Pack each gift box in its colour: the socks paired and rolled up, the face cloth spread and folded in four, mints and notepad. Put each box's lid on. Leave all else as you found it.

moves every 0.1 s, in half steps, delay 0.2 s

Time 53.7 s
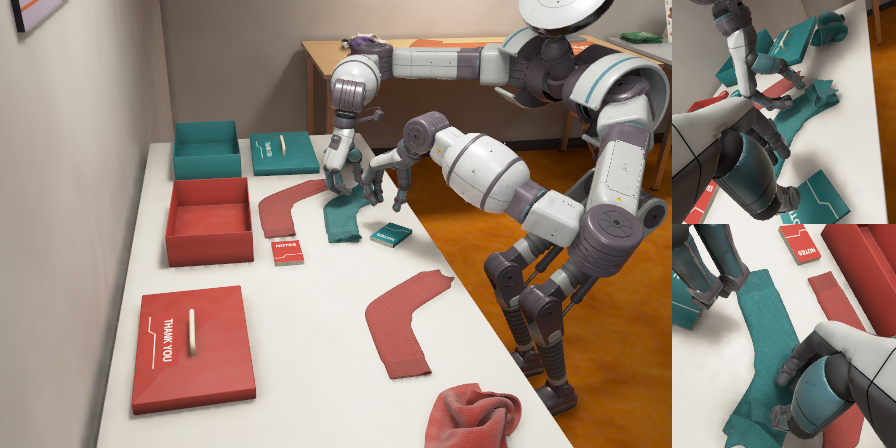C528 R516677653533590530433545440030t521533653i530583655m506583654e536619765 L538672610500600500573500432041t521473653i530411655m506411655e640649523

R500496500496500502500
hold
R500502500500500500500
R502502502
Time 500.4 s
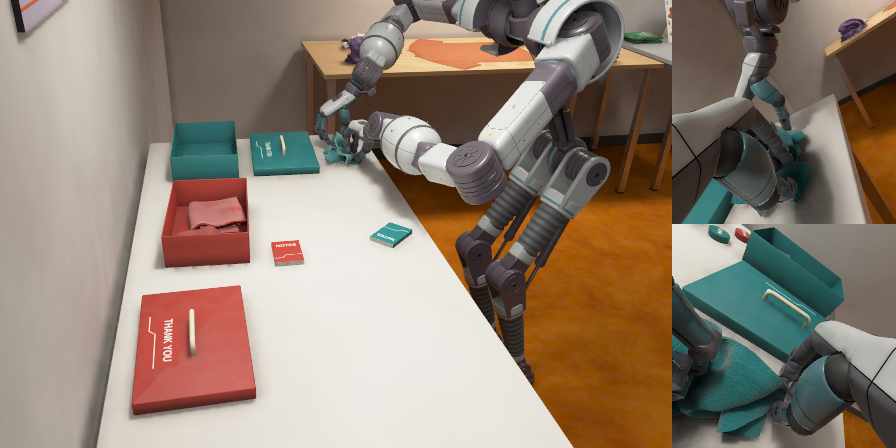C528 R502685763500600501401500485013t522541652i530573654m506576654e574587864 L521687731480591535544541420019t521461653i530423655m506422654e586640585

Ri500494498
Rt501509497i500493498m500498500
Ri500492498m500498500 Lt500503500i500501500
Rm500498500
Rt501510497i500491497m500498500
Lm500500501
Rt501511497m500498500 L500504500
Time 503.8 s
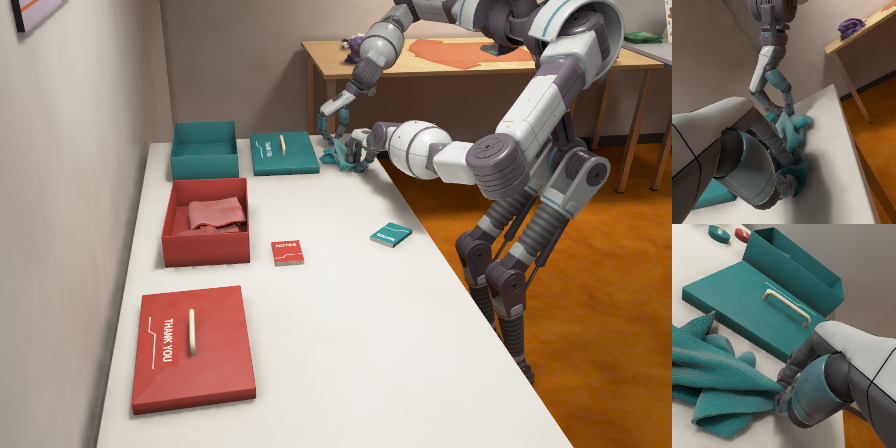C528 R502684763500600501401500485000t522550652i530568654m506563652e574587864 L523688712480591535544540420011t522455652i530426653m506423654e594630571

L495502511483500490500i500495501m500497501
L495506509479500488500t500513502i500494500m500495500
L495510509473500486500t500509502i500498500m500499500
L495510509470500485500t500514502i500494500m500496500
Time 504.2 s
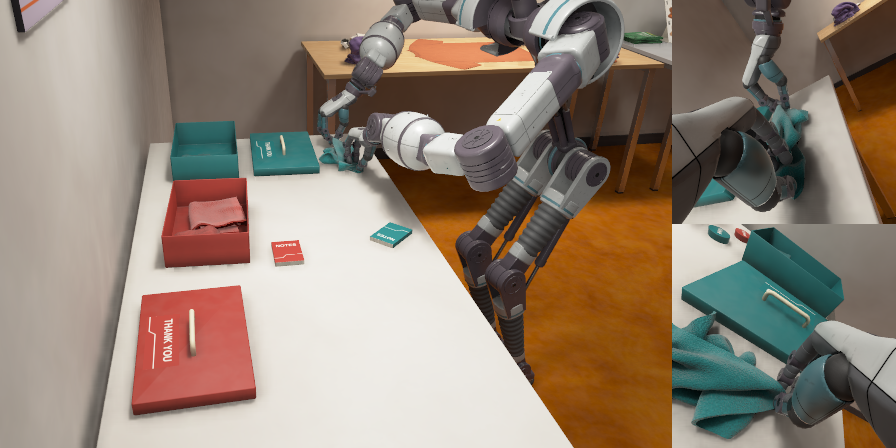C528 R502684763500600501401500485000t522550652i530568654m506563652e574587864 L522688713486596525546529416019t521459652i530421655m506420655e587625574

L495512509472500484500t500514502
L496512504483500490500t500514501i500494501
Lt500512501i500493502m500498500
Li500492502
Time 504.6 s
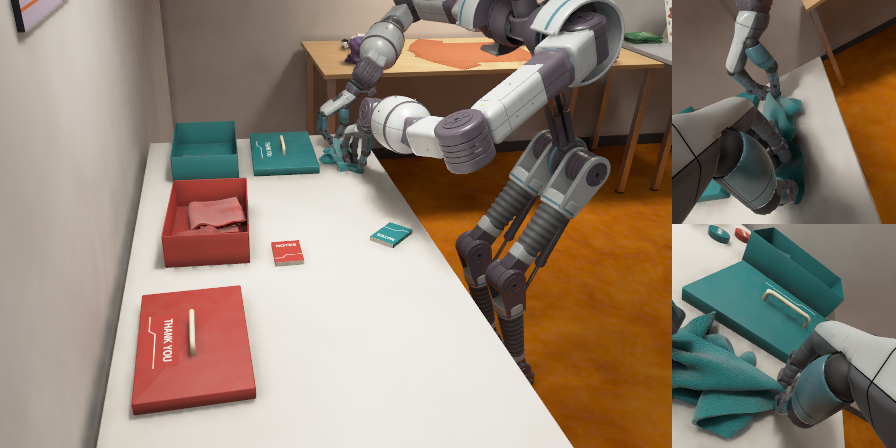C528 R502684763500600501401500485000t522550652i530568654m506563652e574587864 L521688715497600506548507413027t522465653i530419653m506417654e575618582

Lt500501500i500493502m500499500
Lt500490499i500499501m500502500
Lt501483497i500503499m500504499
Lt501479496i500507499m500506499
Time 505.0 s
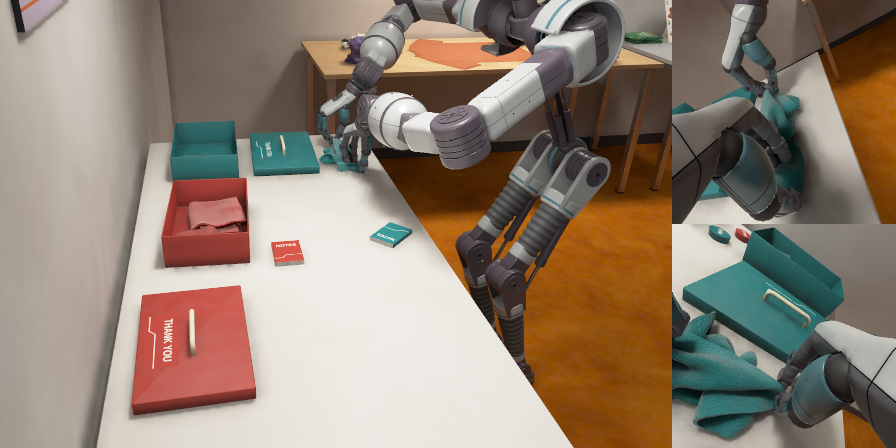C528 R502684763500600501401500485000t522550652i530568654m506563652e574587864 L521688714498600504548504413040t521476654i530418654m506415654e574617583

Li500506499
Lt500494499i500504500
Lt500502501i500501500
Lt499505502i500500501
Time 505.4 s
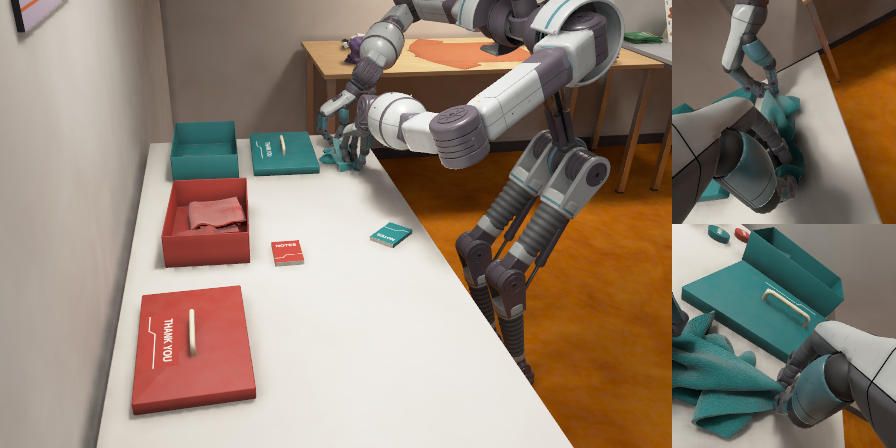C528 R502685763500600500401500485000t522550652i530568654m506563652e574587864 L521689715498600504548505413015t522456650i530422653m506420653e574617584

Lt499505502i500499501m500501501
Lt500504502
hold
Lt500501500m500501500
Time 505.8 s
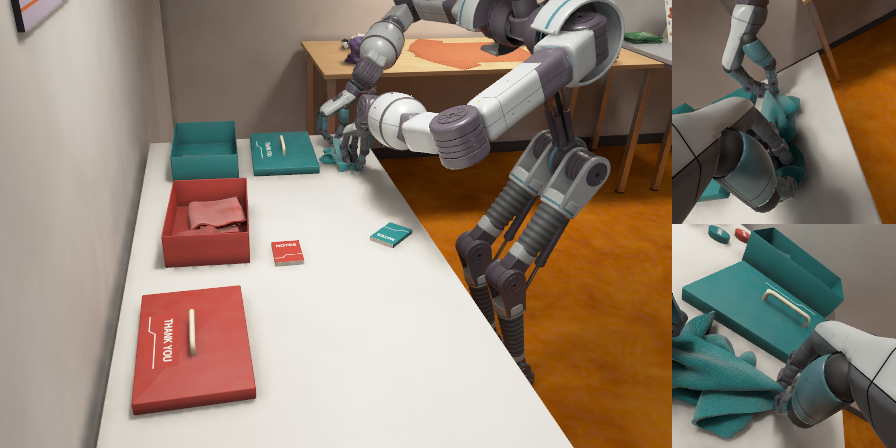C528 R502684763500600501401500485000t522550652i530568654m506563652e574587864 L521688715498600504548505413019t522460652i530422654m506421654e574617583

Li500500501m500502500
hold
Lt500501500m500501500
Lt500503501i500498500m500498500
L502510498t500504501i500497500m500497500
Li500496500m500497500
Lm500497500
Lt500498500i500498501m500501500
Lt500497499m500500501
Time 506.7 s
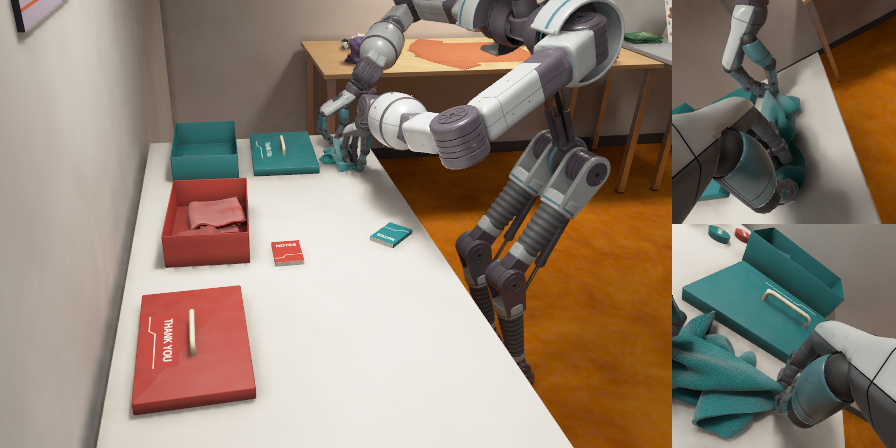C528 R502684763500600501401500485000t522550652i530568654m506563652e574587864 L521688714498600504548504413024t522465653i530421654m506420654e574617583

Lt500491498i500502500m500502500
Lt501485496i500506498m500504498
Lt501485496i500508498m500505498
L500508498t501489497i500508498
Lt501493498m500503499
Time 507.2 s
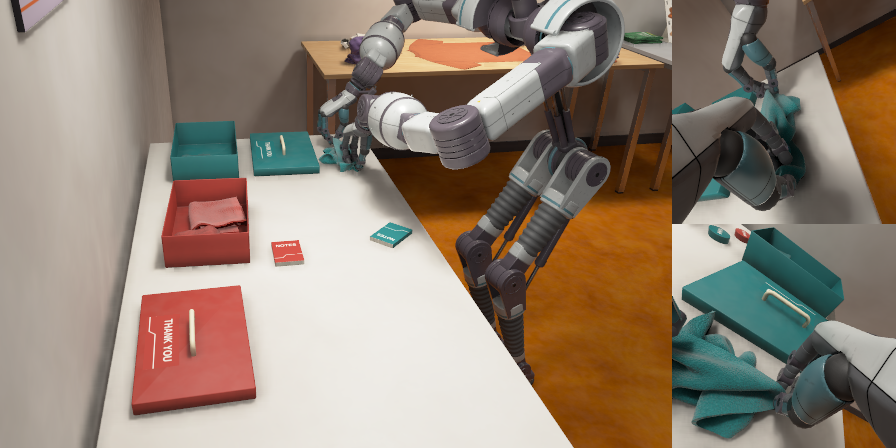C528 R502684763500600501401500485000t522550652i530568654m506563652e574587864 L521688715498600504548504413011t522454651i530423653m506422653e574617583

Li500505499m500503500
Lt501494498i500505499m500504499
hold
Lt500495499
Lt500496499i500504499m500503500
hold
Lt500493498i500506498m500504499
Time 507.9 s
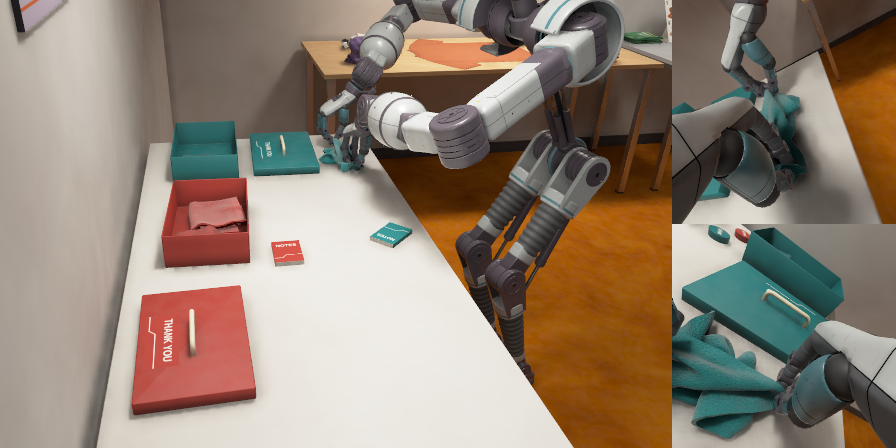C528 R502684763500600501401500485000t522550652i530568654m506563652e574587864 L521689714498600504548504413003t522449650i530427653m506425653e574617583

Li500507498
Lt501492497
hold
Lm500504498
Lm500504499
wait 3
R500492500 L502494500e494488501
R500482500 L502482500
R498478500 L500474500498500500500
R500478500 L500470500i499507498
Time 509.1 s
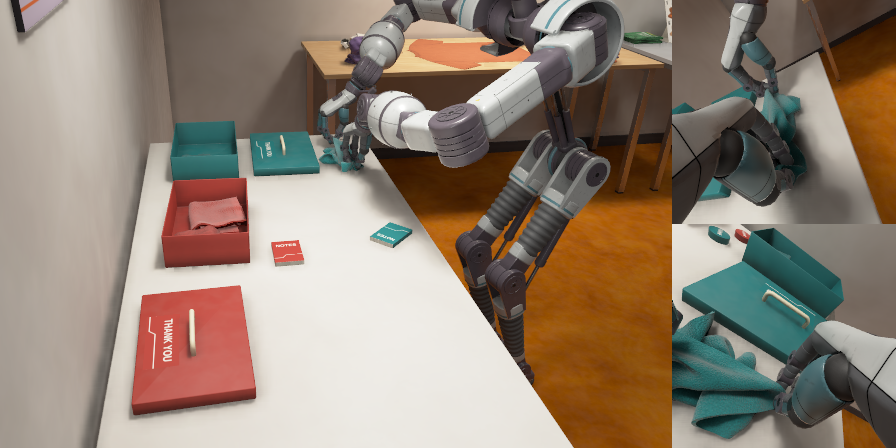C528 R502683763500600500401500485000t522550652i530568654m506563652e574587864 L521687714498600503548504413002t523449650i530427653m506427654e573616583

R503464494 L499458494
R505450489 L503446484
R507444485 L504438480m501503499
R507444485 L504438478e506458477
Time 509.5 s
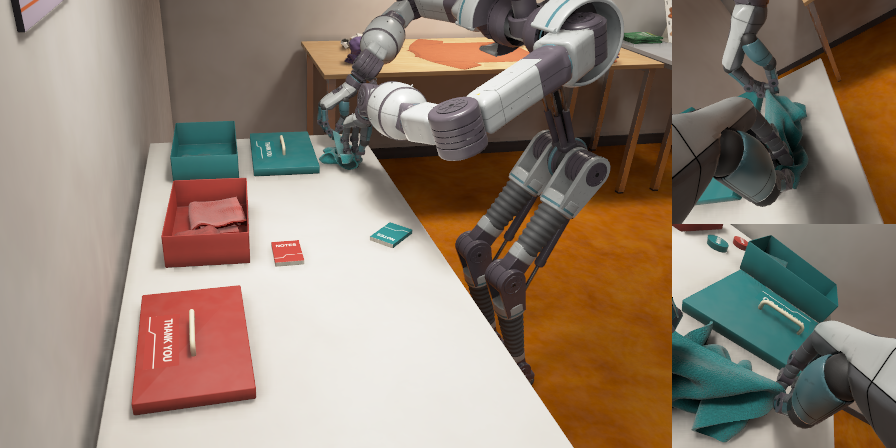C528 R502676762500600500401500485000t522550652i530568654m506563652e575584865 L521679713498600502548503413002t522449650i529428653m505427654e572612582

R505444486 L504440480t501491497e506456477
R507444485 L502440480e506458479
R508444479 L504442474500496498500i500507498m500504498e512462477
R509444471 L505442467500494498500e516462472
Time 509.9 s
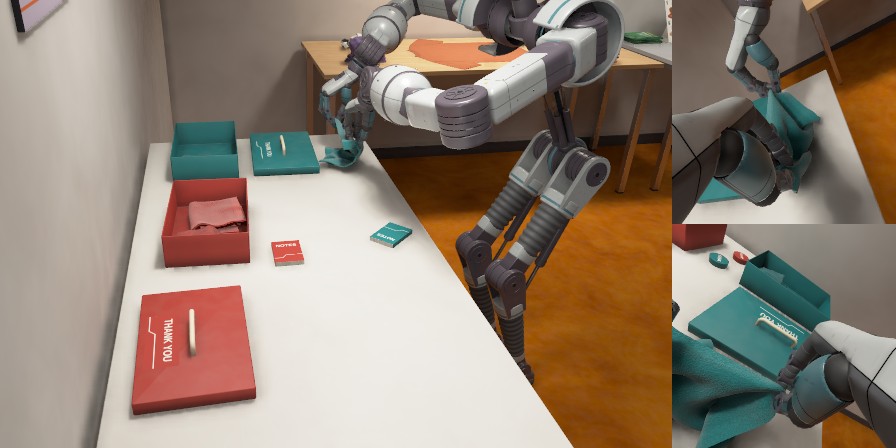C528 R503664759500600500401500485000t522550652i530568654m506563652e576582865 L522666709498600503548503413002t522449650i529428653m506427654e574603577

R511444467 L507444465498494498500e518462472
R511444467 L507444465498494498500e520462472
R509442467 L505442467500494500500e522460474
R509444467 L507446465498494498500
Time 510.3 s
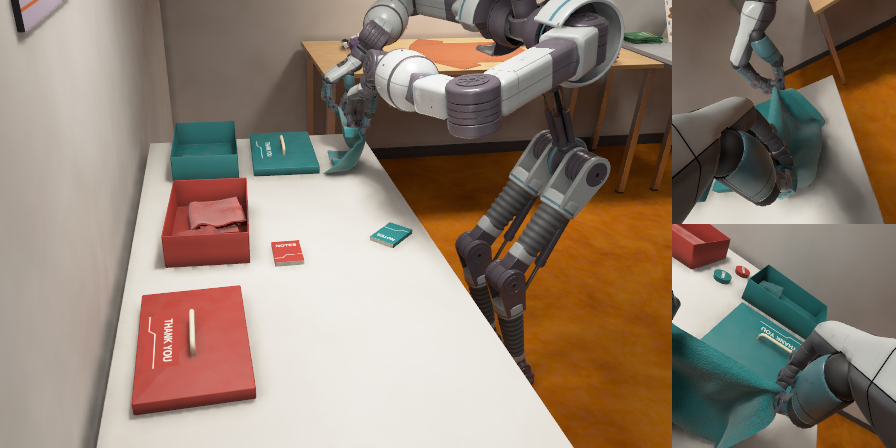C528 R506652753500600500401500485000t522550652i530568654m506563652e574582865 L523653702499600502552503415002t522449651i530428653m506427654e577595572

R509444467 L505444465498494498500
R507448469e466506481 L505448469
R502468482500500498500 L504468480500498500500
L501488492500498500500
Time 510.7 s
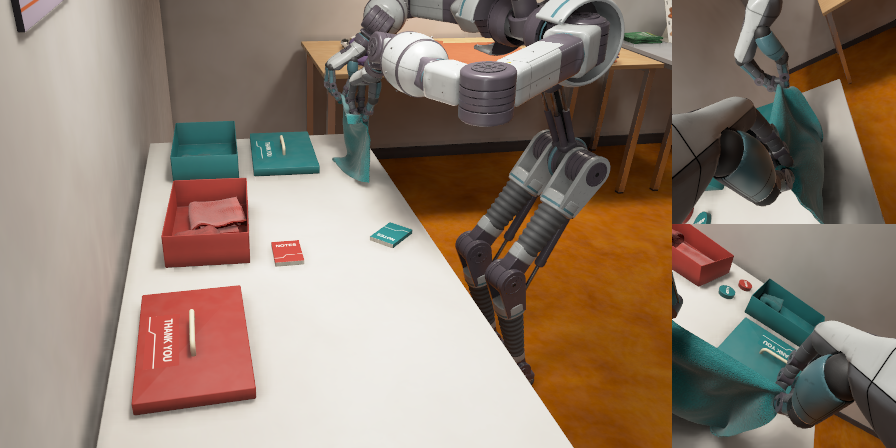C528 R508638745500600500401500485000t522550652i530568654m506563652e566585860 L525640694499600502555502417002t522449651i530428653m506427654e583586565

hold
hold
hold
hold
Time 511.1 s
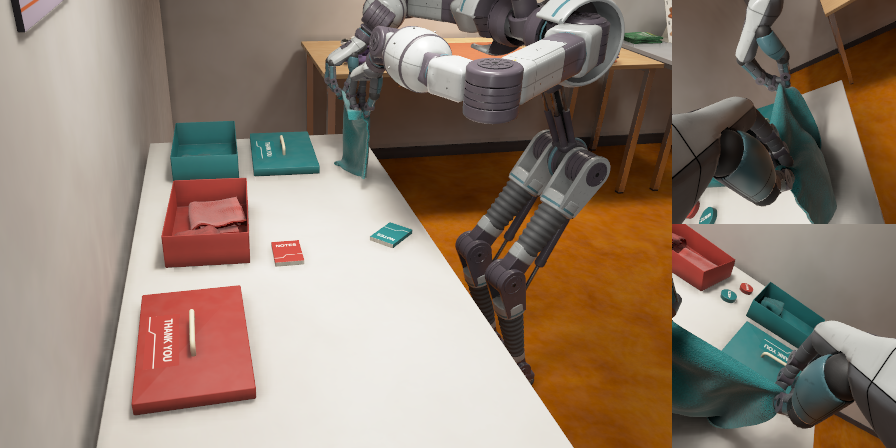C528 R508637744501600500401501485000t522550652i531568654m506563652e565585860 L525638693499600502556502417002t522449651i530428653m506427654e584585564

hold
L500500500
hold
hold
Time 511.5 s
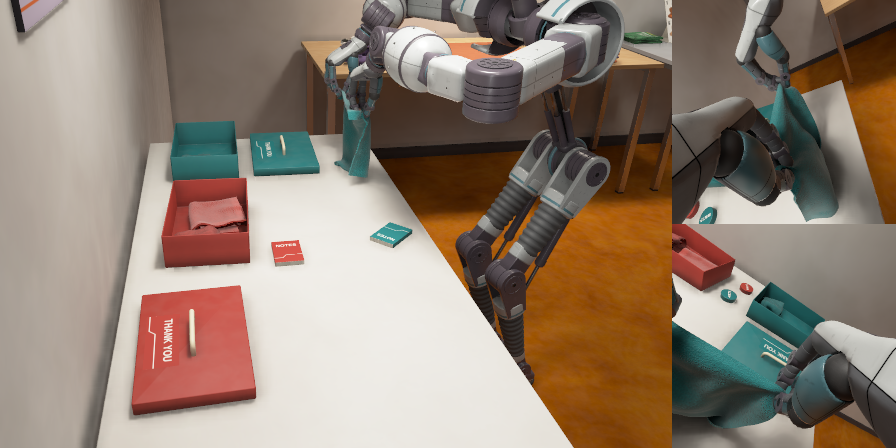C528 R508637744501600500401501485000t522550652i531568654m506563652e565585860 L525638693499600502556502417002t522449651i530428653m506427654e584585564

hold
hold
hold
hold
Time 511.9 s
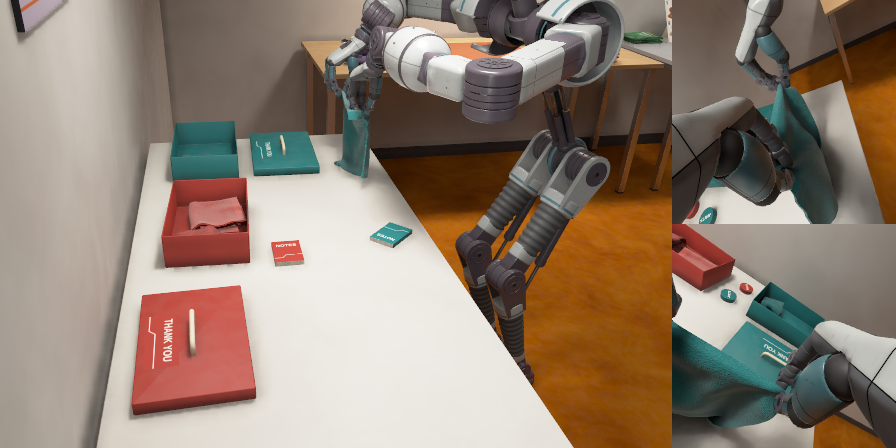C528 R508637744501600500401501485000t522550652i530568654m506563652e565585860 L525638693499600502556502417002t522449651i530428653m506427654e584585564

hold
hold
hold
hold
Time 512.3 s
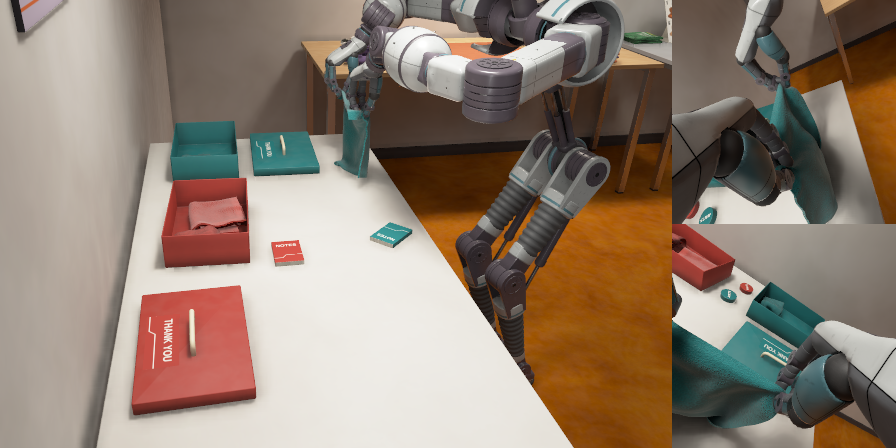C528 R508637744501600500401501485000t522550652i530568654m506563652e565585860 L525638693499600502556502417002t522449651i530428653m506427654e584585564

hold
hold
hold
hold
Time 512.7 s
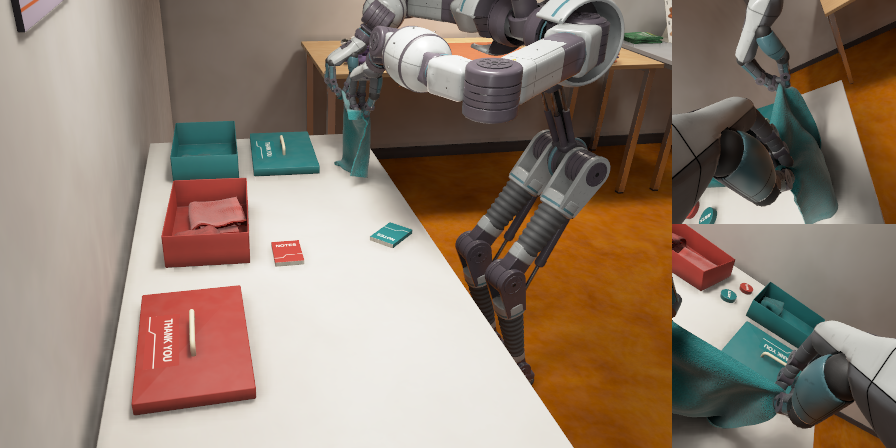C528 R508637744501600500401501485000t522550652i530568654m506563652e565585860 L525638693499600502556502417002t522449651i530428653m506427654e584585564

hold
hold
hold
hold
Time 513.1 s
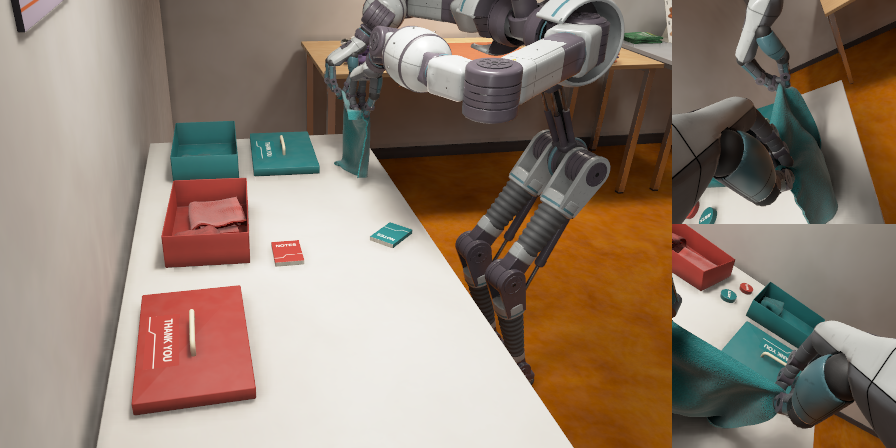C528 R508637744501600500401501485000t522550652i530568654m506563652e565585860 L525638693499600502556502417002t522449651i530428653m506427654e584585564

hold
L506480477500494500500
L510462459500488500500
L509468467500490500500
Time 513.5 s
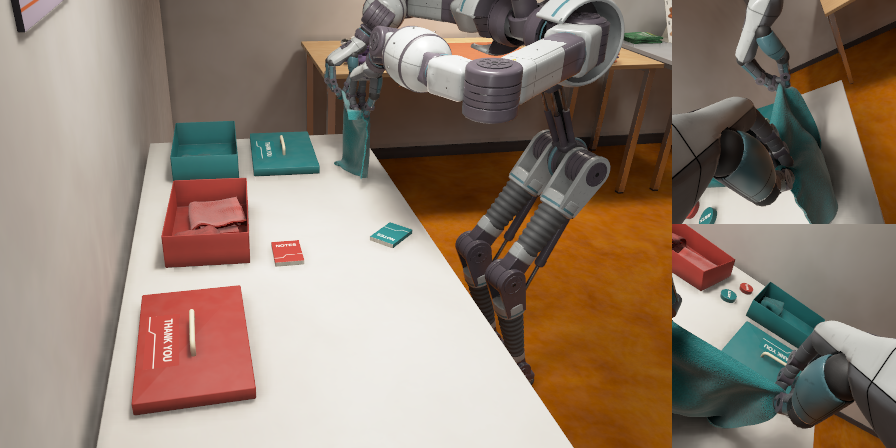C528 R508637744501600500401501485000t522550652i531568654m506563652e565585860 L525638693499600502556502417002t522449651i530428653m506427654e584585564

hold
L498500496
hold
hold
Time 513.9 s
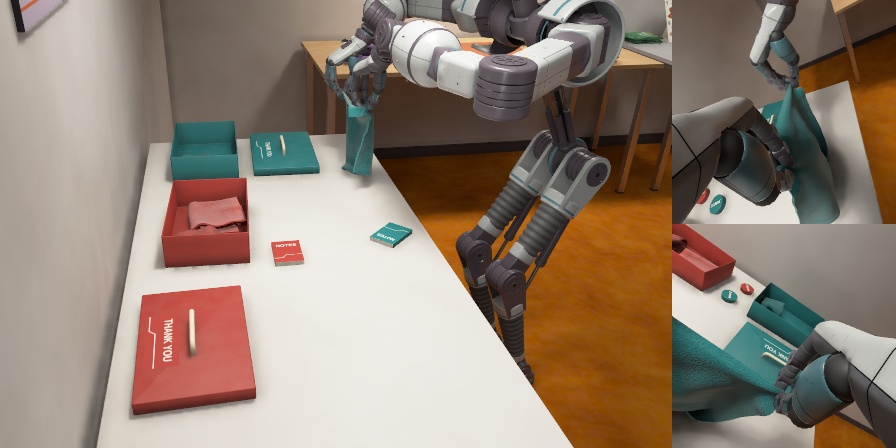C528 R509637743500600500401500485000t522550652i531568654m506563652e565585860 L527633687499600502560502420003t522449651i530428653m506424655e588582560

hold
hold
hold
hold
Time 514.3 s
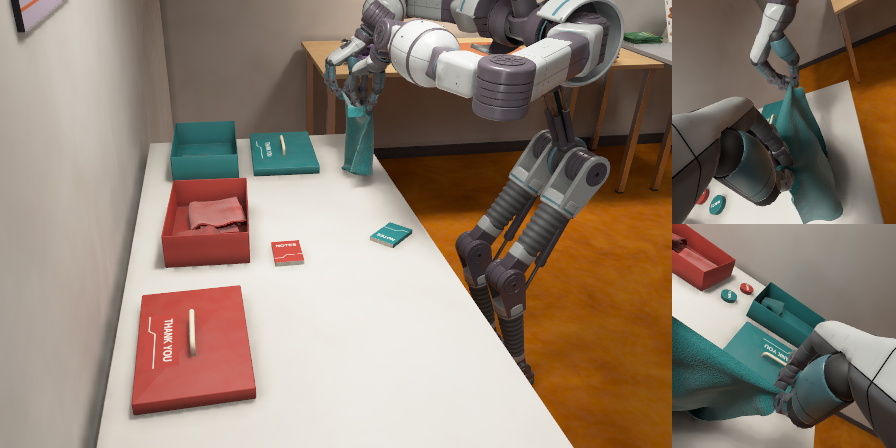C528 R508637744501600500401501485000t522550652i531568654m506563652e565585860 L526633688499600502560502420003t522449651i530428653m506424655e588582561

hold
hold
hold
hold
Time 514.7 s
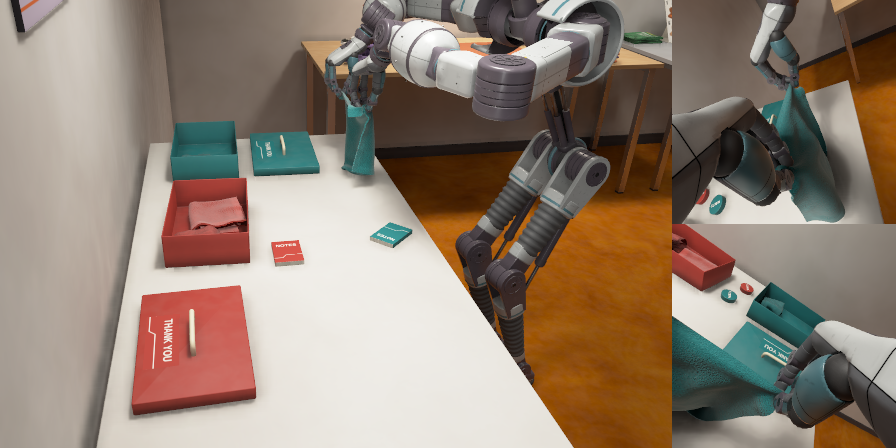C528 R508637744501600500401501485000t522550652i531568654m506563652e565585860 L526633688499600502560502420003t522449651i530428653m506424655e588582561

hold
hold
hold
hold
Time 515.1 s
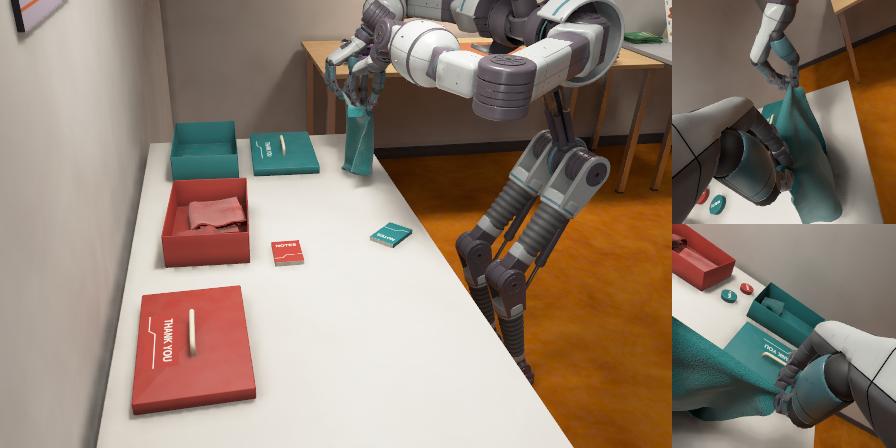C528 R508637744501600500401501485000t522550652i531568654m506563652e565585860 L526633688499600502560502420003t522449651i530428653m506424655e588582561

hold
hold
hold
hold
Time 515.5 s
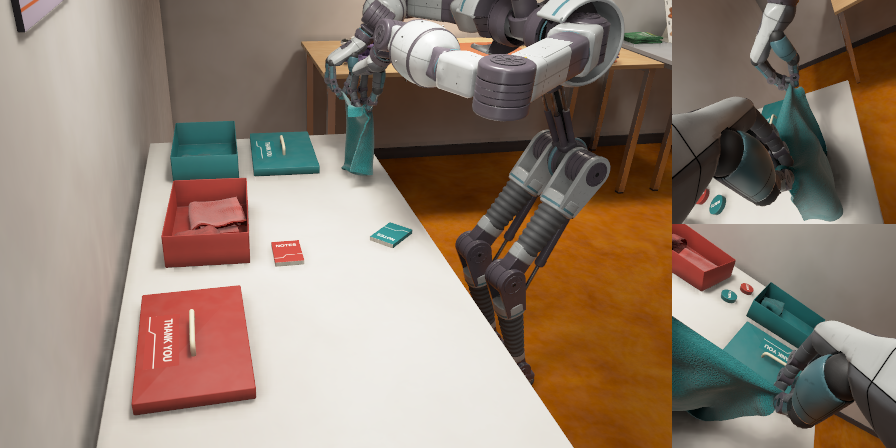C528 R508637744501600500401501485000t522550652i531568654m506563652e565585860 L526633688499600502560502420003t522449651i530428653m506424655e588582561

hold
hold
hold
hold
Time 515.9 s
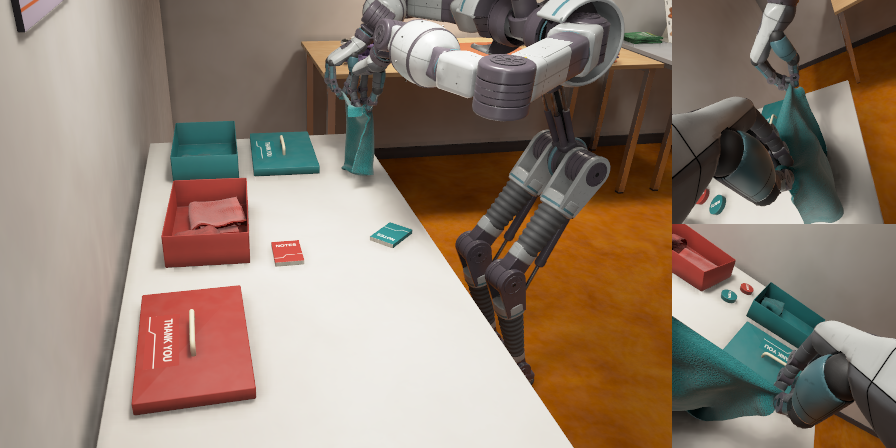C528 R508637744501600500401501485000t522550652i531568654m506563652e565585860 L526633688499600502560502420003t522449651i530428653m506424655e588582561

hold
hold
hold
hold
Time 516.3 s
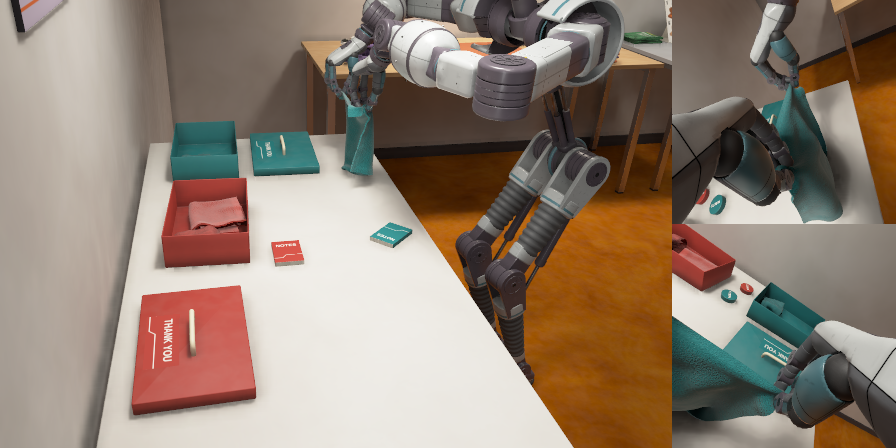C528 R508637744501600500401501485000t522550652i531568654m506563652e565585860 L526633688499600502560502420003t522449651i530428653m506424655e588582561

hold
hold
hold
hold
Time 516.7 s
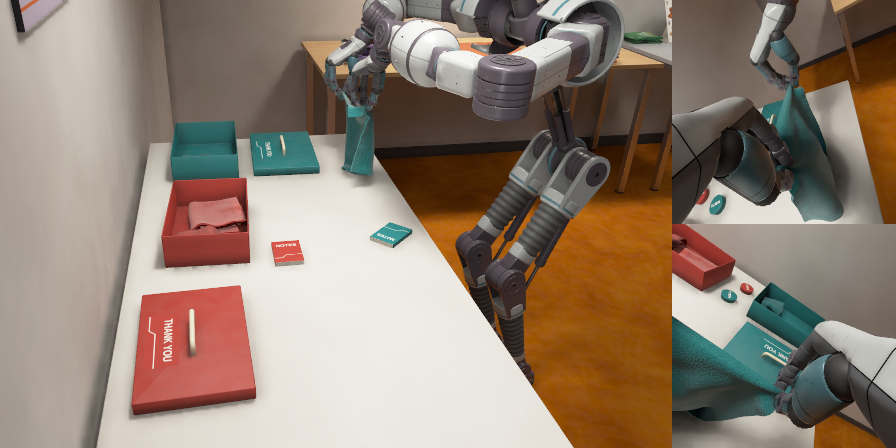C528 R508637744501600500401501485000t522550652i531568654m506563652e565585860 L526633688499600502560502420003t522449651i530428653m506424655e588582561

hold
hold
hold
hold
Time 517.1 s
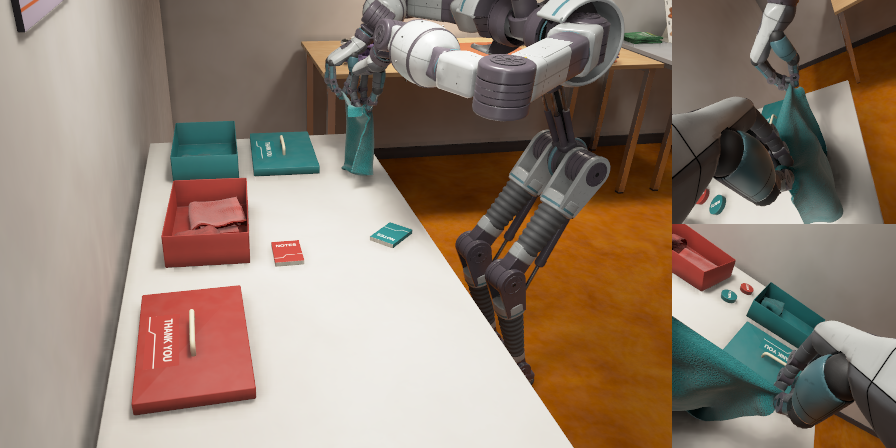C528 R508637744501600500401501485000t522550652i531568654m506563652e565585860 L526633688499600502560502420003t522449651i530428653m506424655e588582561

hold
hold
hold
hold
hold
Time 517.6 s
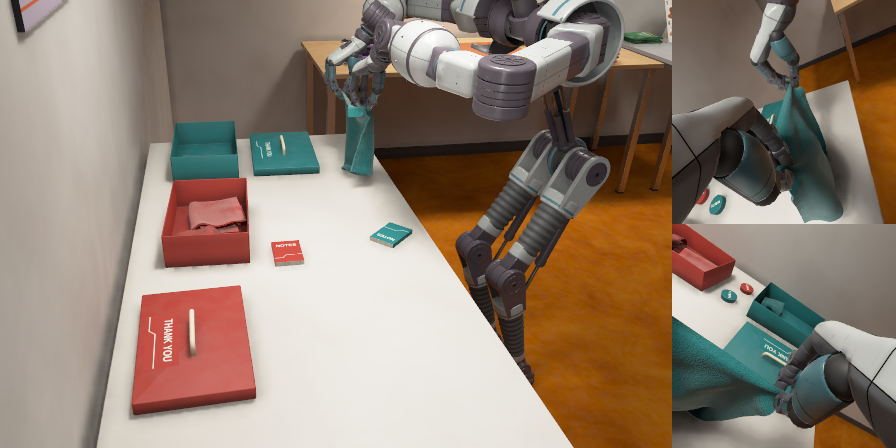C528 R508637744501600500401501485000t522550652i531568654m506563652e565585860 L526633688499600502560502420003t522449651i530428653m506424655e588582561

R494476480502498496500 L494486480498494500500
R490454457503496490500 L491470465498492500500
R487444445503494488500 L486462457498490498500e522470482
R489446443503494488500 L488464455498488498500e524470482
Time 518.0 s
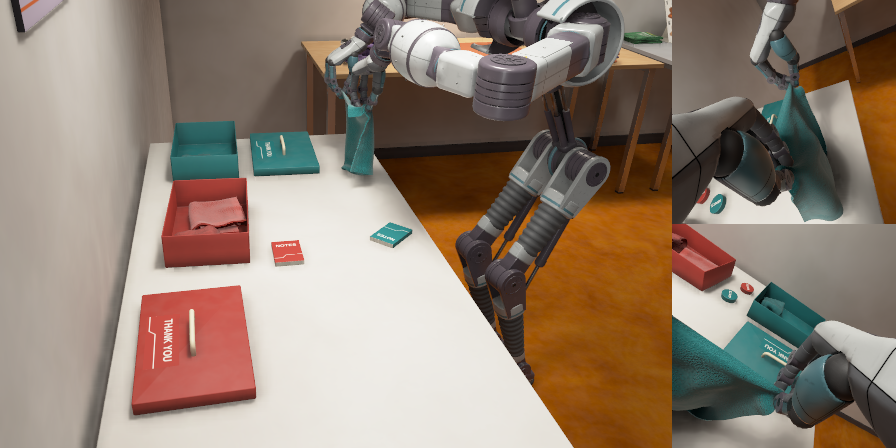C528 R508635742502600500401502484000t522550652i531568654m506563652e563586858 L526632686499600501561502421003t522449651i530428653m506424655e589581560

R496454438503494490500 L497468446498486500500e540478472
R506464433501494494500 L506472437500486500500e555484465
R514472430502494496500 L512476431500486500500
R514470430502494498500 L512474429500484500500
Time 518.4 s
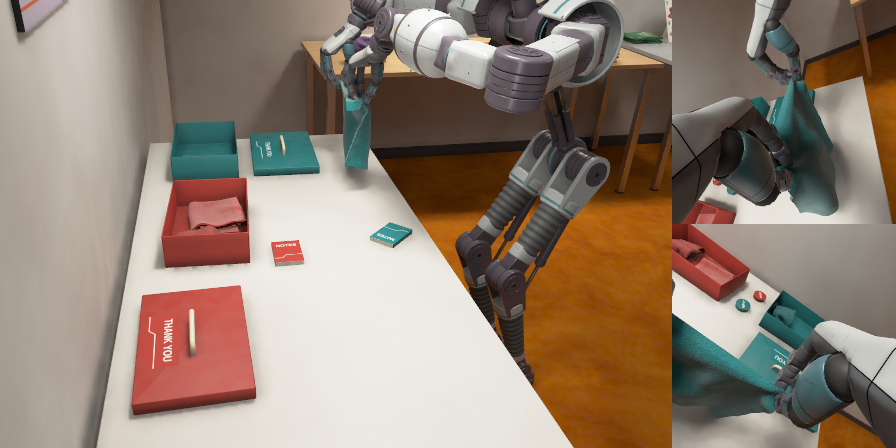C528 R506624730510599502403511480000t522550652i531568654m506563652e546591846 L524624676499600500568501426002t522449651i530428653m506426654e595576555

R512472431502494498500e437504427 L512480429500484500500
R512476433500494498500e445500431 L510480433498484500500
R513484443500494498500e456502440 L513486441498484498500
R516494452500494500500e465504449 L515494448500486498500
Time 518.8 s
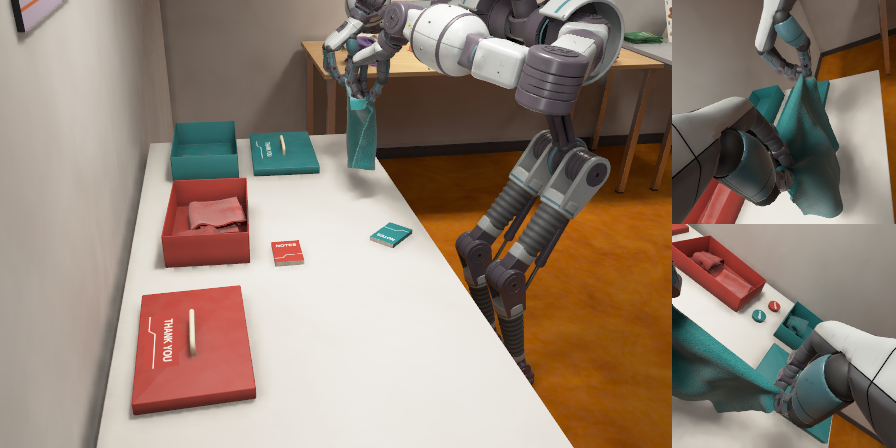C528 R509618715512599504404513476000t522550652i531568654m506563652e532594830 L526619661499600501575502434002t521449651i530428653m506425654e609574548

R516502456500494500500 L516500452500488500500
R516500454500494500500 L516500452498488500500
R516498454500494500500e476488460 L516500452498486500500
R514502459500494500500e481472470 L514502457500486498500
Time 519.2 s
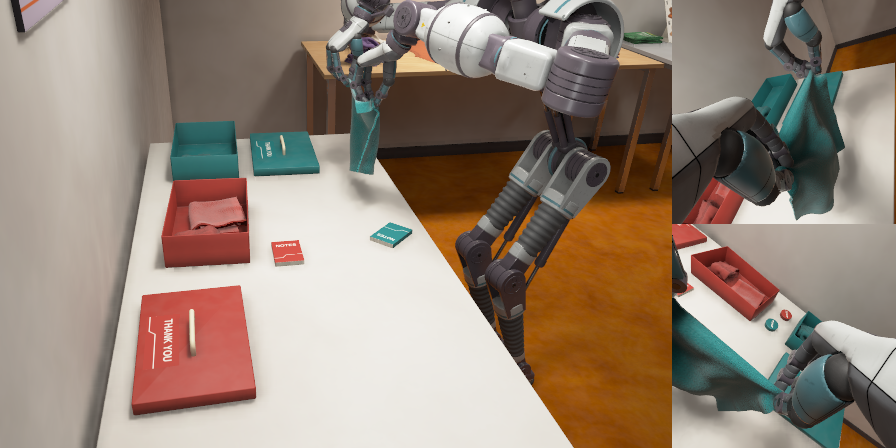C528 R512616703513599504405514471000t522550652i531568655m506563652e523595818 L529617650499600501581502442003t521449651i530428653m506425654e621574543

R510500477e489478485 L509502471
R504502496e498494498
hold
hold
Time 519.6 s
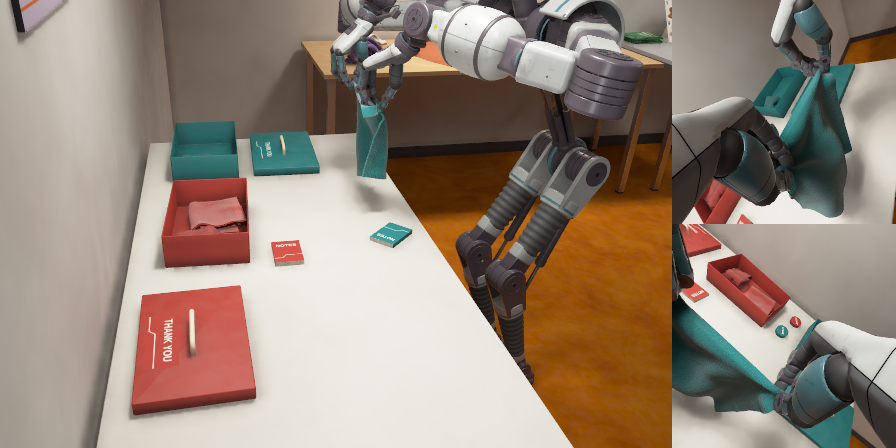C528 R516616694513599505406514468000t522550651i531569655m506563652e518591810 L532617641499600501586501449003t521449651i530428653m506425654e630574540

L500502500498498500500
hold
hold
hold
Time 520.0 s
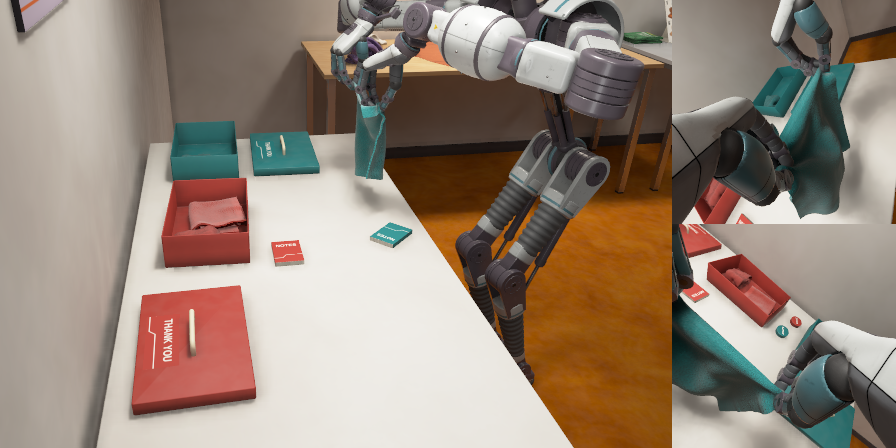C528 R515616695513599505406514468000t522550651i531569655m506563652e518591810 L532617642499600501586501449003t521449651i530428653m507425654e630574540

hold
hold
hold
hold
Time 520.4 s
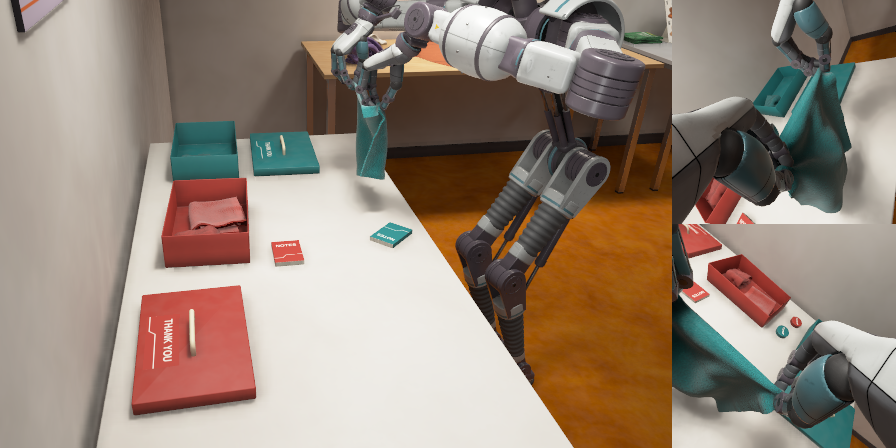C528 R516616694513599505406514468000t522550651i531569655m506563652e518591810 L532617641499600501586501449003t521449651i530428653m507425654e630574540

hold
hold
hold
hold
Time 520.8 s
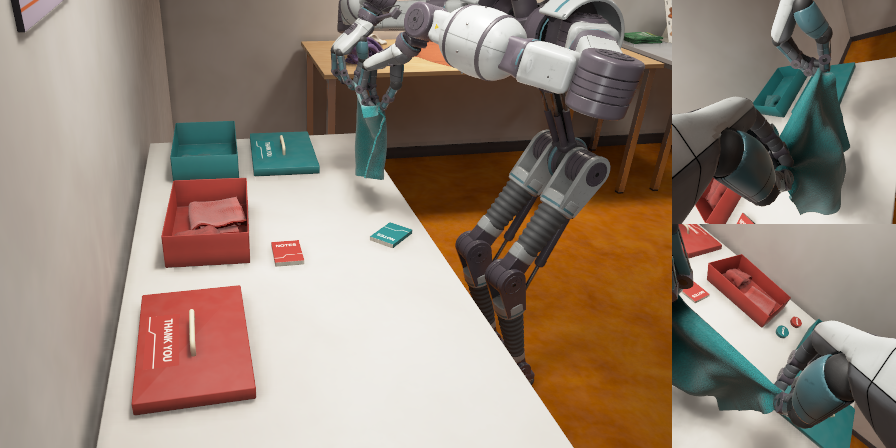C528 R516616694513599505406514468000t522550651i531569655m506563652e518591810 L532617641499600501586501449003t521449651i530428653m507425654e630574540

hold
hold
hold
hold
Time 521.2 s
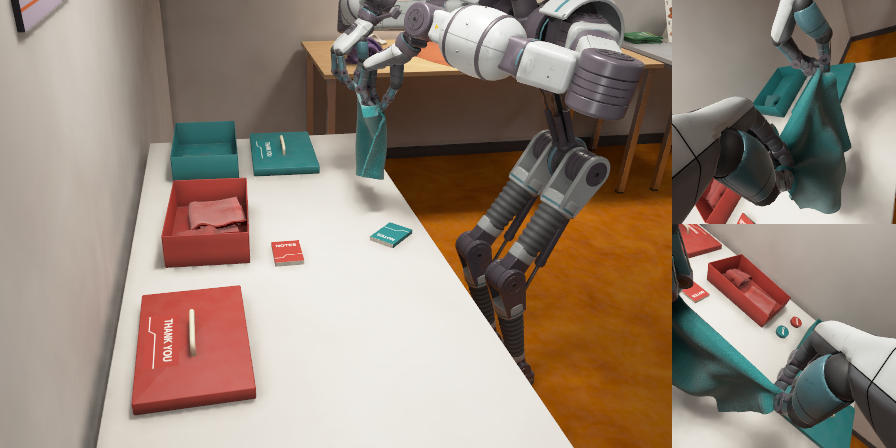C528 R516616694513599505406514468000t522550651i531569655m506563652e518591810 L532617641499600501586501449003t521449651i530428653m507425654e630574540

hold
hold
hold
hold
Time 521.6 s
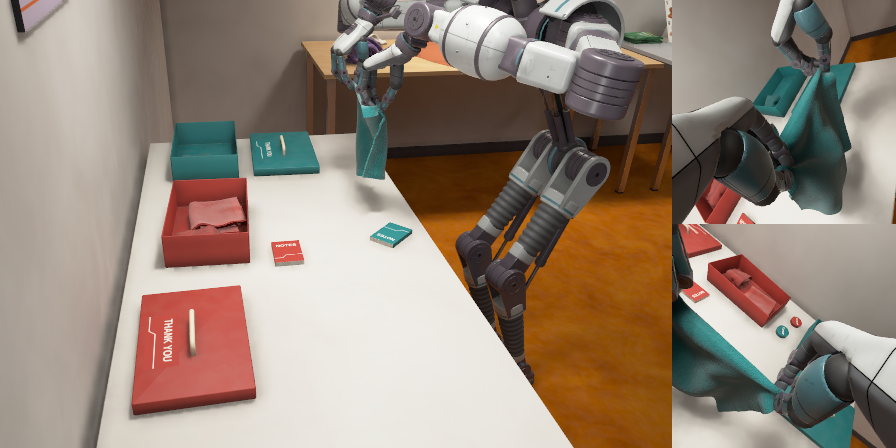C528 R516616694513599505406514468000t522550651i531569655m506563652e518591810 L532617641499600501586501449003t521449651i530428653m507425654e630574540

hold
hold
hold
hold
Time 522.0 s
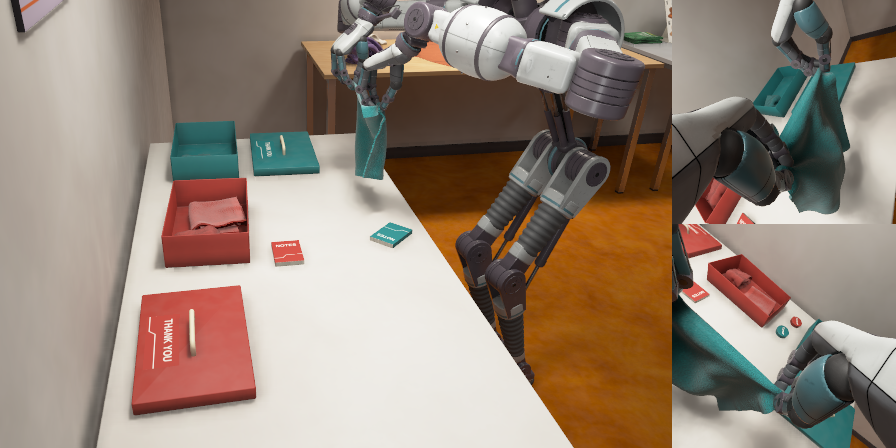C528 R516616694513599505406514468000t522550651i531569655m506563652e518591810 L532617641499600501586501449003t521449651i530428653m507425654e630574540

hold
hold
hold
hold
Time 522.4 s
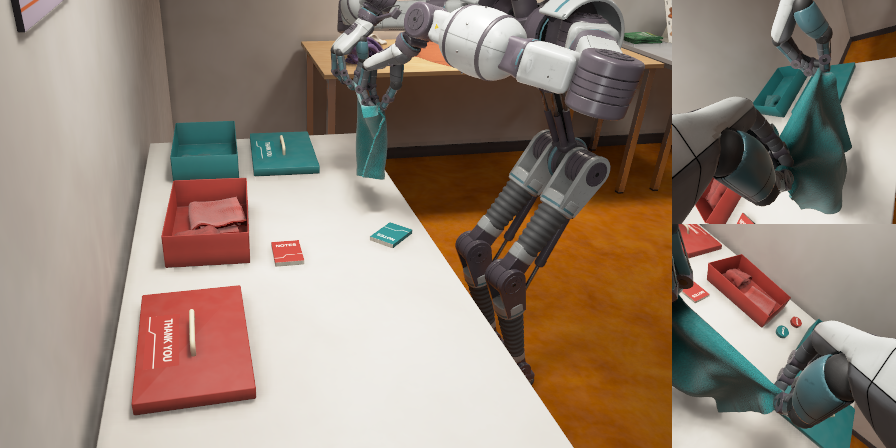C528 R516616694513599505406514468000t522550651i531569655m506563652e518591810 L532617641499600501586501449003t521449651i530428653m507425654e630574540

hold
hold
hold
hold
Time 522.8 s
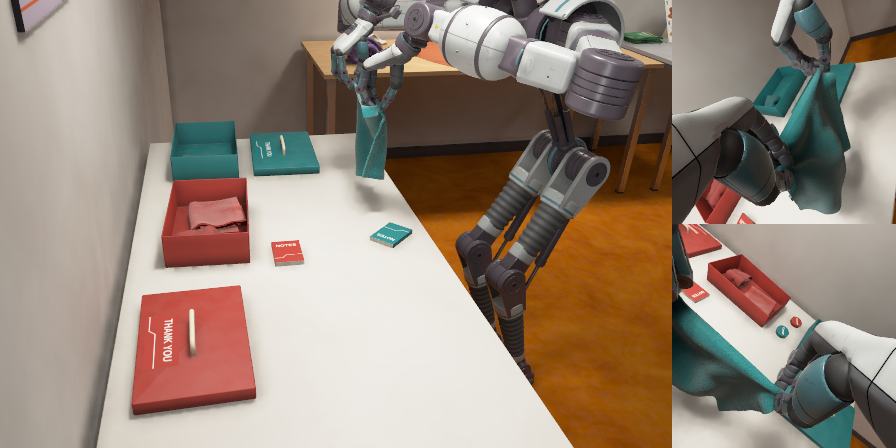C528 R516616694513599505406514468000t522550651i531569655m506563652e518591810 L532617641499600501586501449003t521449651i530428653m507425654e630574540

hold
R509518505502500496500 L508528501
R517534508503500490500 L519554506
R521540512503500488500 L525566508e512522497
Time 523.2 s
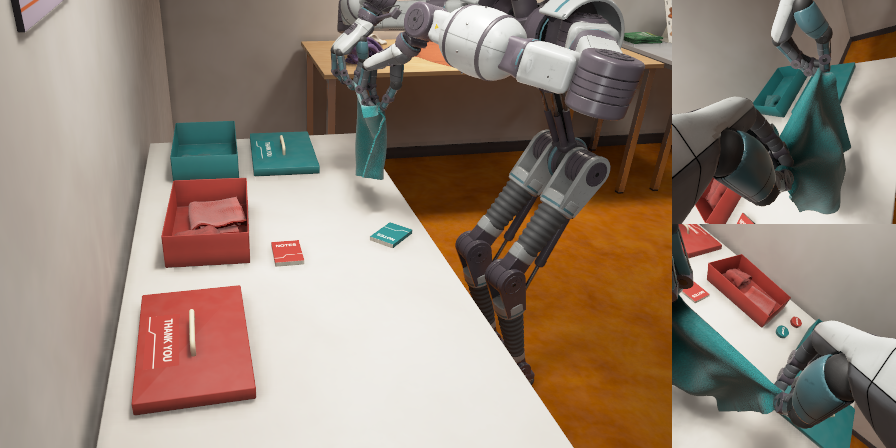C528 R516616695513599505406514468000t522550651i531569655m506563652e518591810 L532617641499600501586501449003t521449651i530428653m507425654e630574540

R519538510503500490500 L521564506e512520497
R507546507 L508568501e506526499
R490550501 L489568495e496528502
R465554491498500504500 L464564485
